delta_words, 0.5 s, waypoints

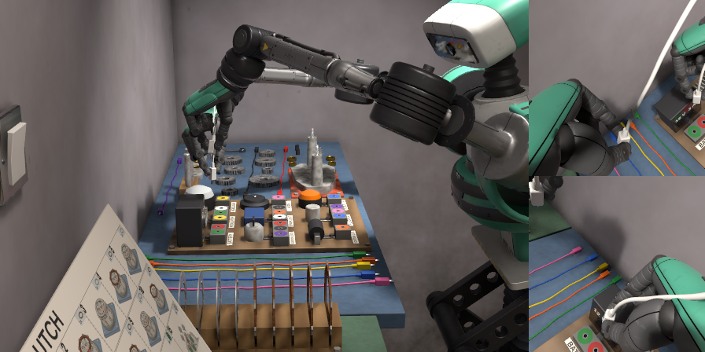R -115 436 1484, 17 92 -35, -86 -3 -50, 2, tips 15 34 124, 16 56 126, 6 45 63, -10 43 56, -22 42 51. L -101 349 1349, 5 98 17, 96 0 -27, 1, tips 15 -36 124, 16 -58 126, 7 -45 63, -10 -43 56, -22 -41 51. Base. Camera 591, 0 29 96, 100 2 0

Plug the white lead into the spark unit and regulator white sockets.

R right 6 down 37 away 92 tipaway 1 ccw 6 tipright 1 close 2t501513496i502486495m500500500r500500500l500500500 L left 1 down 76 away 57 tipaway 18 cw 8 tipright 7 close 1t501489496i502513495m500500500r500500500l501500501 B500500500
